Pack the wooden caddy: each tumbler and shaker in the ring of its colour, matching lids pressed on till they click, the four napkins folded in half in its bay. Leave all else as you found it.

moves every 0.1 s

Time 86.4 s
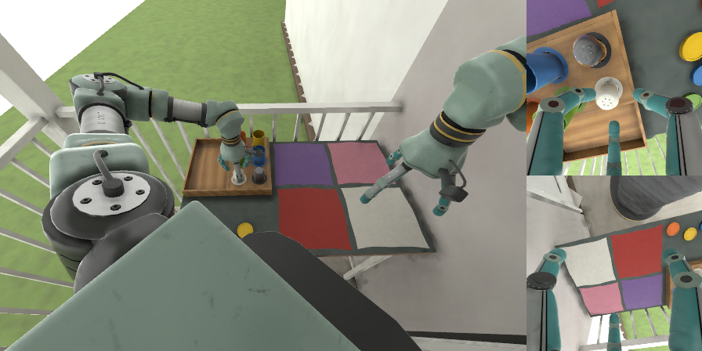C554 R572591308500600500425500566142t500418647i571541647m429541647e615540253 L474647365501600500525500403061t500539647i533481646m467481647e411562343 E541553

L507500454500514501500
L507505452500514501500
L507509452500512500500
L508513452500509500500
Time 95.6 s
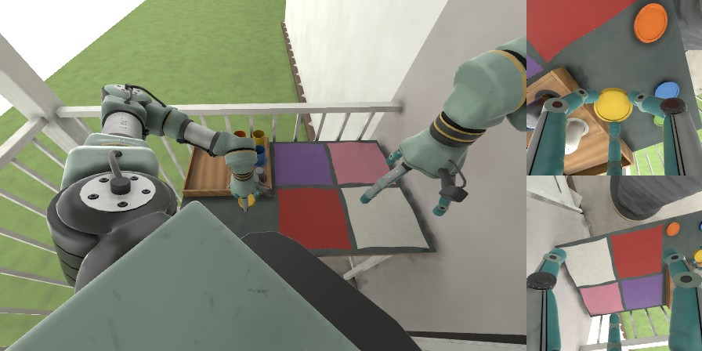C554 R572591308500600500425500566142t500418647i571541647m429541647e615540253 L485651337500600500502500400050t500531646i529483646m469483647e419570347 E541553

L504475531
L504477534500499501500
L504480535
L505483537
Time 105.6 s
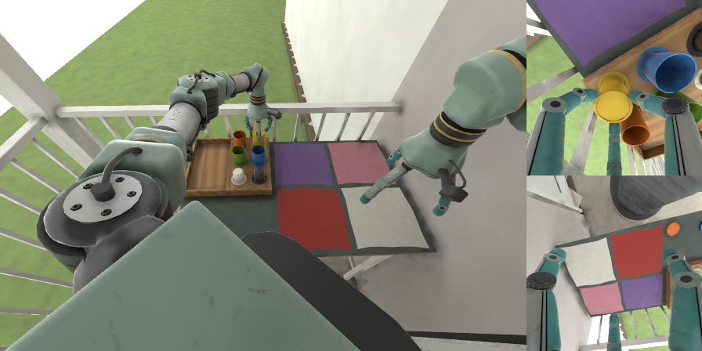C554 R572591308500600500425500566142t500418647i571541647m429541647e615540253 L493646417500600500502500400057t500534646i532482646m467481646e459569357 E541553

Lt500512500i508495500m493496500
Lt500509500i505497500m496497500
Lm499499500
hold
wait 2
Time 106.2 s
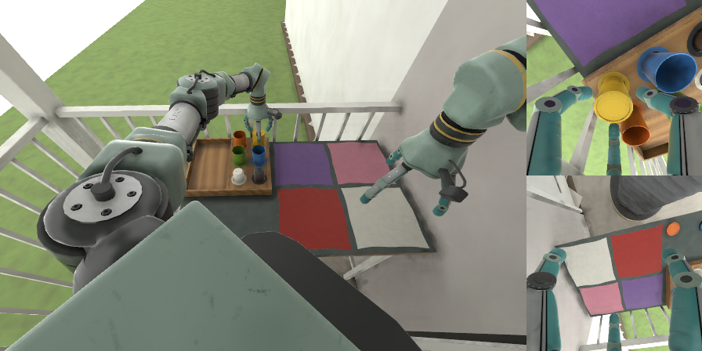C554 R572591308500600500425500566142t500418647i571541647m429541647e615540252 L493646417500600500502500400072t500544646i537478646m462478646e459569357 E541553

L500496498t500501500i501499500m499500500
L500491497
L500483495
L500478491500499500500
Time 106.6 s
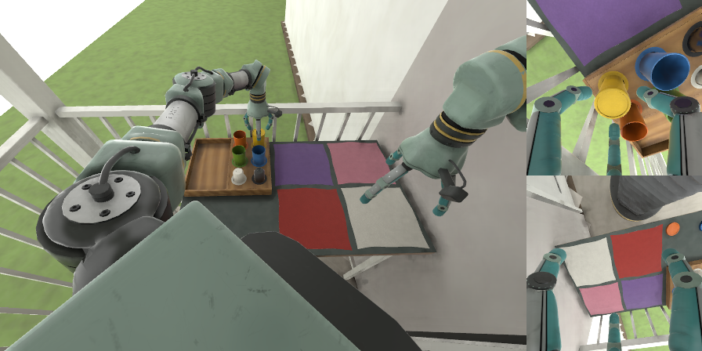C554 R572591308500600500425500566142t500418647i571541647m429541647e615540252 L493642416500600500502500400073t500545646i538478646m461478646e457568357 E541553

L502481478500497500500i501500500
L502488464500495500500
L503496452500493500500
L504499447500492500500
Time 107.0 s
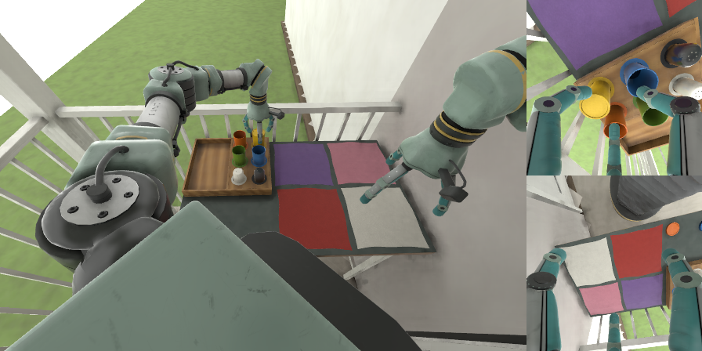C554 R572591308500600500425500566142t500418647i571541647m429541647e615540252 L494639404500600501509501400073t500545646i539478646m461478646e446564357 E541553

L505501445500492500500
L505502444499492500500
L504502444499492500500
L504502445499492500500
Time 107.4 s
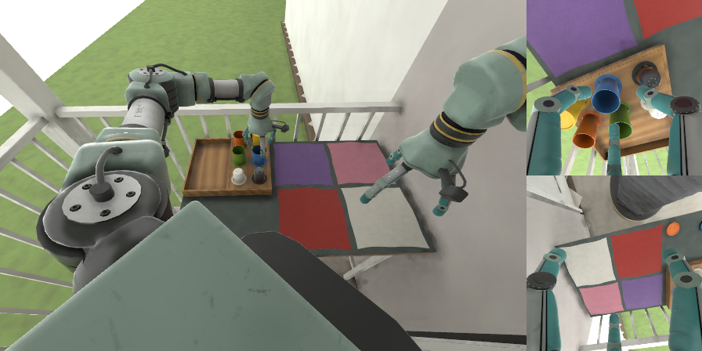C554 R572591308500600500425500566142t500418647i571541647m429541647e615540253 L496639388500600501517501401073t500545646i539478646m461478646e436564355 E541553

L504502445499492500500
L504502445500492500500
L504502445500492500500
L504503445500492500500
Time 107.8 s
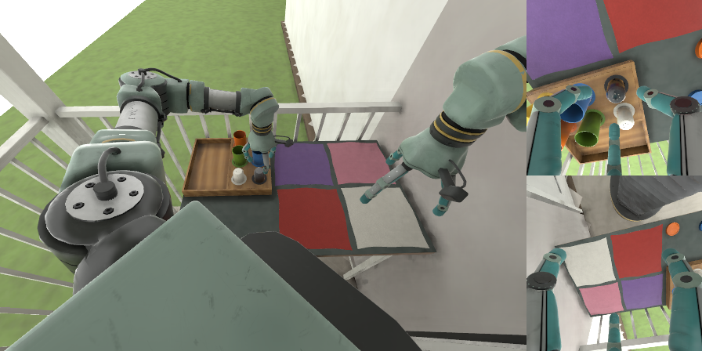C554 R572591308500600500425500566142t500418647i571541647m429541647e615540253 L498640367500600501528501404073t500545646i539478646m461478646e431565353 E541553

L504505446499492500500
L504508446499492500500
L504512446499492500500
L504515447500493500500
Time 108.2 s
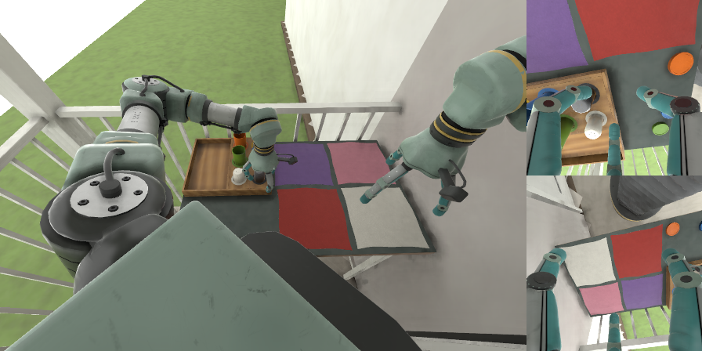C554 R572591308500600500425500566142t500418647i571541647m429541647e615540253 L499643348500600500537500407073t500545646i539478646m461478646e431568352 E541553

L504519449500493500500
L504522450500493500500
L504525451500493500500
L504525451500493500500
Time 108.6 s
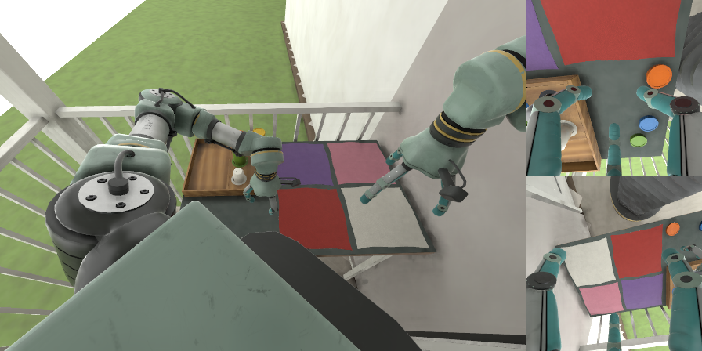C554 R572591308500600500425500566142t500418647i571541647m429541647e615540253 L501650334500600501543501410073t500545646i539478646m461478646e435575352 E541553

L504526452500493499500
L504525452500493500500
L503525453500493500500
L504524456500493500500
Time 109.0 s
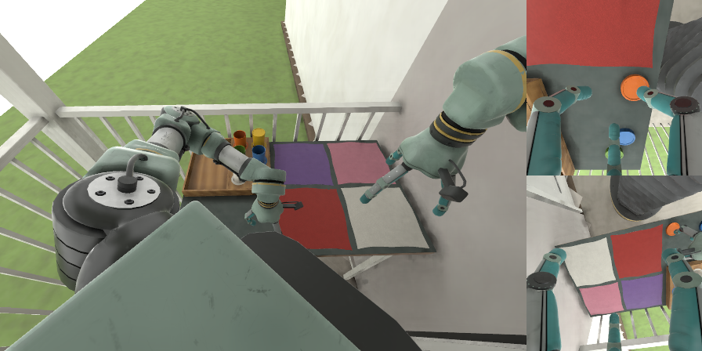C554 R572591308500600500425500566142t500418647i571541647m429541647e615540253 L502659317500600501551501414073t500545646i539478646m461478646e443586350 E541553

L502524464
L502523473500497499500e520513497
L501519483e517502502
L500513491500499500500e514497504
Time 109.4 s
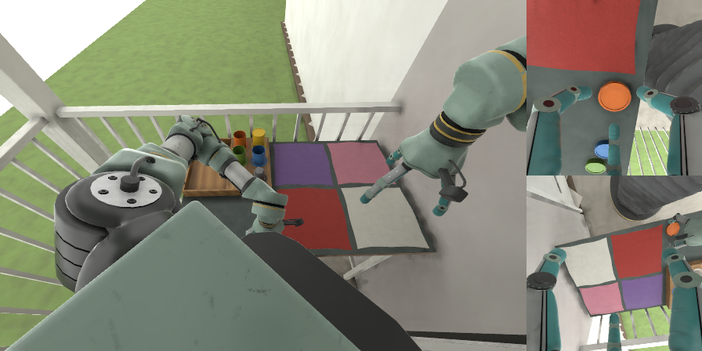C554 R572591308500600500425500566142t500418647i571541647m429541647e615540253 L503667307500600501555500417074t500545646i539478646m461478646e450592349 E541553

L500507496e507498502
Le502499501
hold
hold
hold
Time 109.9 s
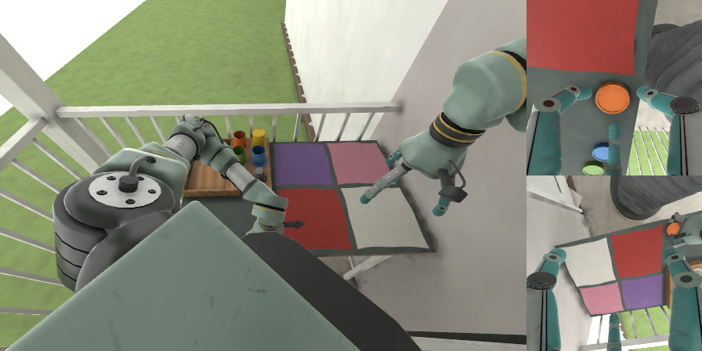C554 R572592308500600500425500566142t500418647i571541647m429541647e615540253 L503669306500600500555500417074t500545646i539478646m461478646e451592349 E541553

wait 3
L500502500
L500503500
L500505500
L499505500
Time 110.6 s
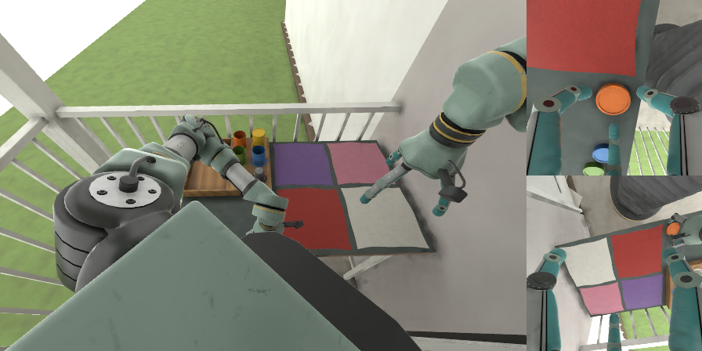C554 R572592308500600500425500566142t500418647i571541647m429541647e615540253 L503669306500600500555501417074t500545646i539478646m461478646e451592349 E541553

L499505500
L499505499
L500506499
L500506499499500499500e501500500
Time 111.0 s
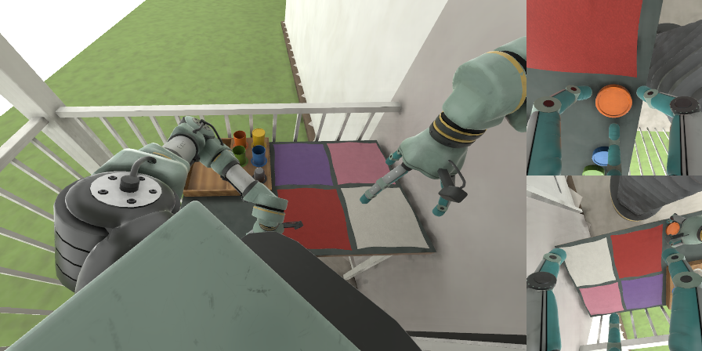C554 R572592308500600500425500566142t500418647i571541647m429541647e615540253 L503671307500600500555501417074t500545646i539478646m461478646e451593349 E541553

L500506499e501499501
L500506500e502499501
L500506499500500500500
L500505499
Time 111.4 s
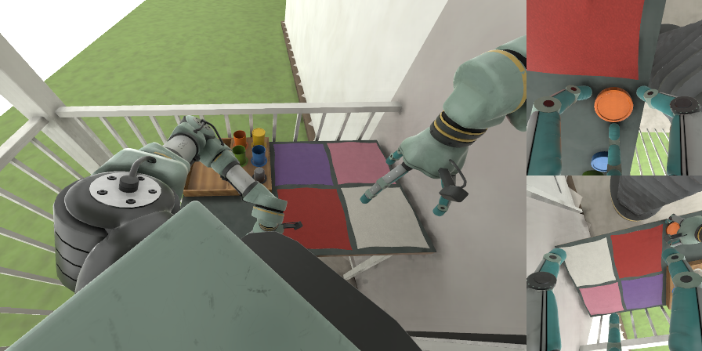C554 R572591308500600500425500566142t500418647i571541647m429541647e615540253 L503673307500600500555499417074t500545646i539478646m461478646e451593349 E541553

L500500499
hold
L499500499i500500501
Lm500500501
hold
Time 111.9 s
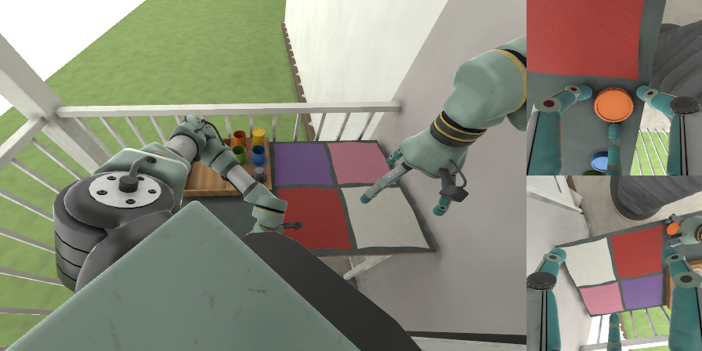C554 R572591308500600500425500566142t500418647i571541647m429541647e615540253 L503673307500600500555500417074t500545646i539478647m461478647e452593349 E541553

hold
Lt500498500i498501500m502501500
Lt500495501i495502500m504503500
hold
Lt500495500i495502500m505503500
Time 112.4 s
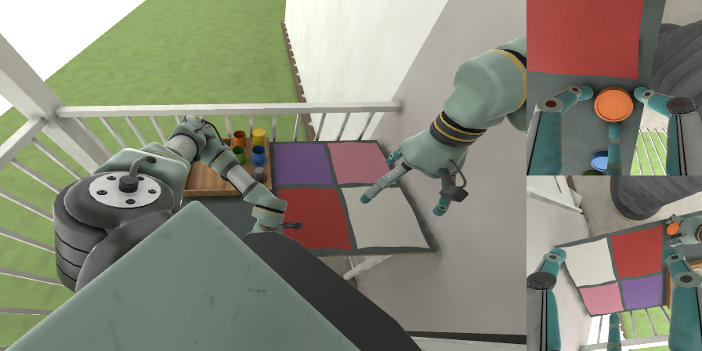C554 R572591308500600500425500566142t500418647i571541647m429541647e615540253 L503673307500600500555500417068t500540647i537479647m463479647e452593349 E541553

Lt500494500i495503500m505503500
L500500499t500494500i495503500m505503500
Lt500495500m505503500
Lt500494500i495503500m505503500
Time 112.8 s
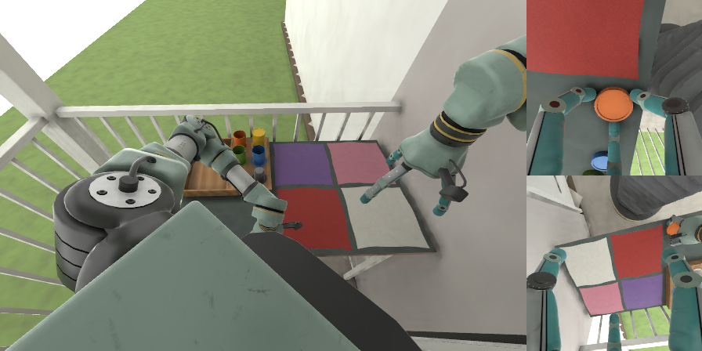C554 R572591308500600500425500566142t500418647i571541647m429541647e615540253 L503673307500600500555500417058t500534647i533481647m467481647e452593349 E541553

Lt500494500i495503500m505503500
Lt500494500i495503500m505503500
Lt500498499i496502499m504502499
Lt500494498i491506497m509506497
Lt500489495i486509494m515509494
Lt500488496i485509494m515509494
L499501499
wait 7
L500501499
hold
hold
L500499499
L500499500
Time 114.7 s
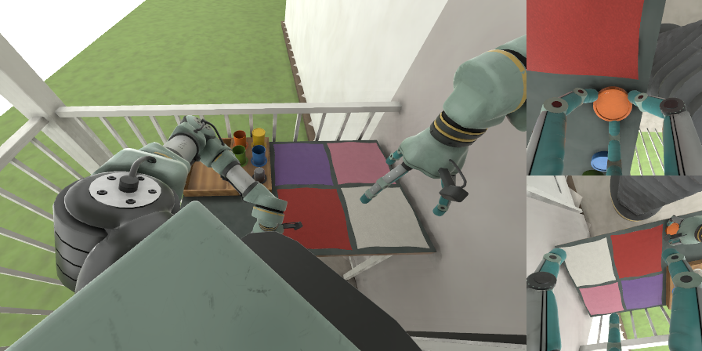C554 R572591308500600500425500566142t500418647i571541647m429541647e615540253 L503673307500600500555500417050t500531646i530483646m471483646e451593349 E541553

L500496500
L500494501
L499492501
L499491501
